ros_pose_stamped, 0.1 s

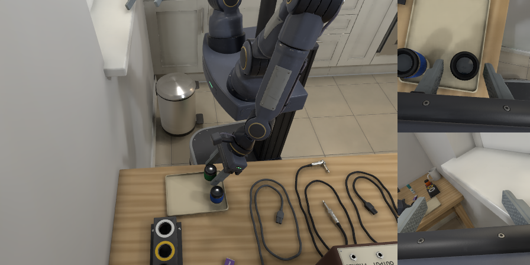R 381 -93 1112, 53 82 -21, 77 -57 -28, 110. L 274 441 849, 52 -2 -85, -4 -100 0, 58. Camera 425 906 1612, -15 -63 -77, -97 23 0
right_pose: {position: {x: 0.3813, y: -0.0928, z: 1.1123}, orientation: {x: -0.729, y: -0.267, z: -0.503, w: 0.379}}
right_gripper: {position: 0.1100}
left_pose: {position: {x: 0.2737, y: 0.4409, z: 0.8490}, orientation: {x: 0.962, y: -0.019, z: 0.271, w: 0.006}}
left_gripper: {position: 0.0579}

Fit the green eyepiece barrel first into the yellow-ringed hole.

right_pose: {position: {x: 0.3813, y: -0.0928, z: 1.1123}, orientation: {x: -0.729, y: -0.267, z: -0.503, w: 0.380}}
left_pose: {position: {x: 0.2738, y: 0.4410, z: 0.8491}, orientation: {x: 0.962, y: -0.019, z: 0.271, w: 0.005}}
left_gripper: {position: 0.0259}
